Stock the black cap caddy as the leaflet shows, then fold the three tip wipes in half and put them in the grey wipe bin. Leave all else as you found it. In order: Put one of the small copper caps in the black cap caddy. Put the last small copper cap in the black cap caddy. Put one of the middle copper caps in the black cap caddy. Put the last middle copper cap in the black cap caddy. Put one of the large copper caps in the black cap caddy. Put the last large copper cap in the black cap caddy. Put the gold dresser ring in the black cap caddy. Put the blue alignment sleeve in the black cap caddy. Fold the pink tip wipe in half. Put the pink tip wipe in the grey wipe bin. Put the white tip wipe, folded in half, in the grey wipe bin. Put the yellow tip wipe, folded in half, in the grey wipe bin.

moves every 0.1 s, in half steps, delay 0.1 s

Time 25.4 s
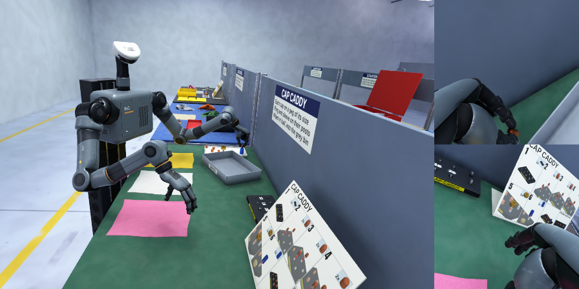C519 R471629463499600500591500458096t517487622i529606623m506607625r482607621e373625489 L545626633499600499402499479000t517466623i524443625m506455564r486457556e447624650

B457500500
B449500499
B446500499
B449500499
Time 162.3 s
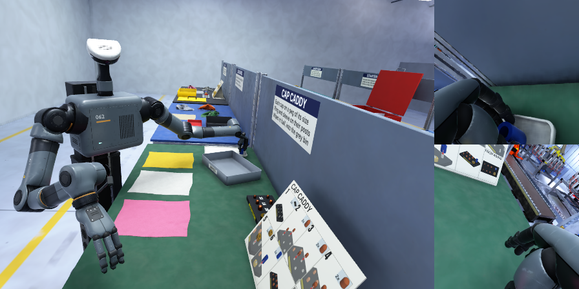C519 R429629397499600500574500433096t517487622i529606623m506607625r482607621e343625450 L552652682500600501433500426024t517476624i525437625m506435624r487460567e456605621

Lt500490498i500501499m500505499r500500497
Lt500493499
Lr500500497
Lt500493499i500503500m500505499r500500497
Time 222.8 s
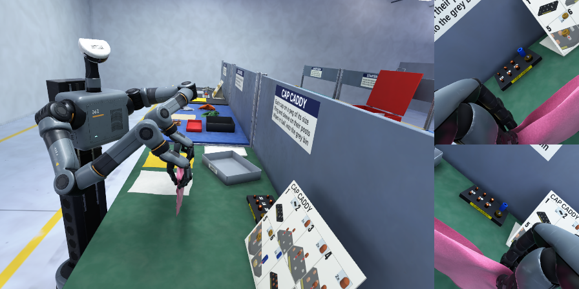C519 R470607462500600499600500507002t518540622i524557624m506558624r487553621e375612459 L468607511499600500400499493000t518462623i524446625m506446623r486457557e462544598

L500500500 B504500530
R504500504 L503502503 B506500542
B507500551
L501500504 B509501560
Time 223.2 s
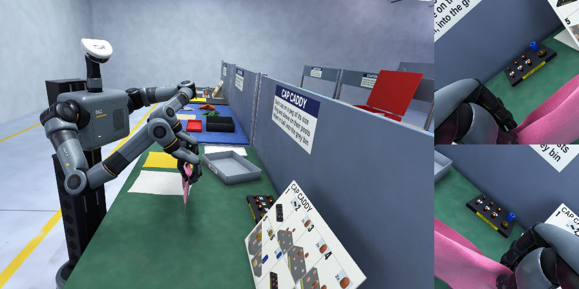C519 R480607472500600500599500516002t518540622i524557624m506558624r487553621e384612460 L474607521500600500401499484000t518462623i524446625m506446623r486457557e460544605

R500500503 B510501568
B511501574
B511501578
L500500503 B512501581
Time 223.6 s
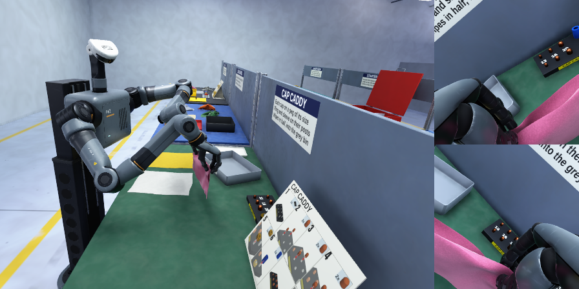C519 R499607499500600500594500535001t518540622i524557624m506558624r487553621e405612468 L483607545499600500406499465000t518462623i524446625m506446623r486457557e453544625

R500498503 B513501583
B513501583
R500500500 B512501581
B511501576
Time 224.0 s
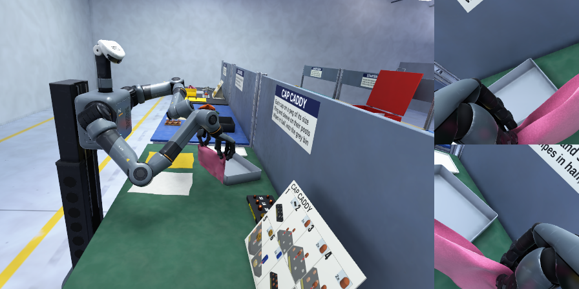C519 R514607536500600499583500556001t518540622i524557624m506558624r487553621e430612482 L487607576499600499417499444000t518462622i524446625m506446623r486457557e439544646

B510501569
B510501562
B509501553
R500500497 B507500543
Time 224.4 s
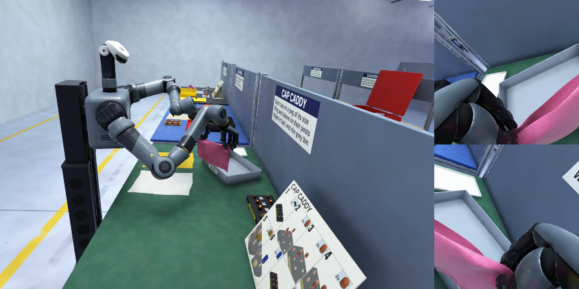C519 R519607567500600499570500571001t518540622i524557624m506558624r487553621e448612500 L484607602500600499430499429000t518462622i524446625m506446623r486457557e423544662

L500498497 B505500532
R499498496 L499498496 B503500521
B502500509
R500500494 L500500497
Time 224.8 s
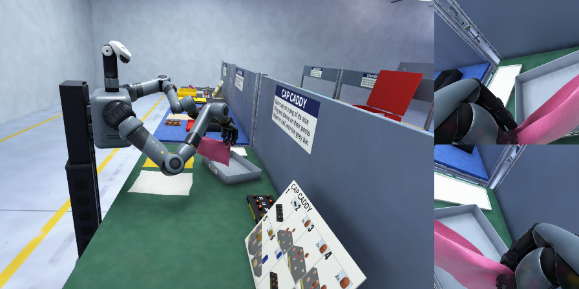C519 R519607582500600499563500577001t518540622i524557624m506558624r487553621e456612510 L482607614500600499437499423000t518462622i524446625m506446623r486457557e414544669

hold
L501500499
hold
R499498501
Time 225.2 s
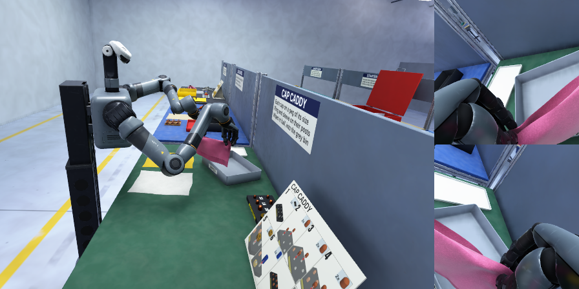C519 R519607581500600499564500577001t518540622i524557624m506558624r487553621e456612510 L482607613500600499436499423000t518462622i524446625m506446623r486457557e414544669

hold
hold
hold
hold
